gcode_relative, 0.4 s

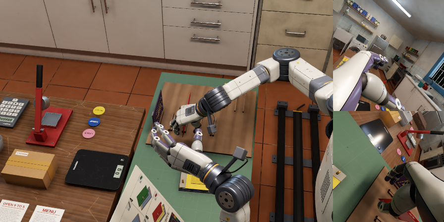R 567 -298 126, 3 -24 -97, 99 15 0, 49, tips 15 16 124, 24 80 126, 6 80 125, -10 40 66, -21 39 59. L 532 29 487, 38 -92 -11, -88 -33 -34, 96, tips 15 12 123, 21 -106 124, 4 -106 125, -13 -107 122, -28 -104 102. Base. Camera 378 761 1304, 17 -69 -71, -98 -20 -4

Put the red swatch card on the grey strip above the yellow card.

T1 G91 G1 X7.4 Y-104.6 Z27.8 A-11.9 B-5.1 C8.1 S31.8
T1 M100 (thumb) -0.1 2.1 -0.4
T1 M100 (index) -0.5 -4.9 -0.4
T1 M100 (middle) 0.0 -3.9 -0.4
